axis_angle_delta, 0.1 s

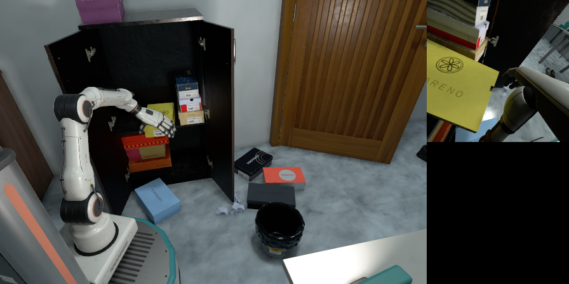R 704 -3 539, 19 10 -98, 26 -96 -5, 136, tips 21 -24 171, 30 168 164, 6 157 174, -18 157 169, -40 146 146. Base. Camera -456 -646 1315, 80 21 -56, 23 -97 -5

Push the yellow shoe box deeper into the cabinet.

position: 0.1 -0.1 -0.6; rotation: 0.35 0.28 -0.89 1.0; gripper: 13.6; thumb: 0.0 0.2 0.1; index: 0.0 0.1 -0.1; middle: 0.0 -1.3 0.4; ring: 0.0 -1.3 0.4; little: 0.0 -0.6 0.3
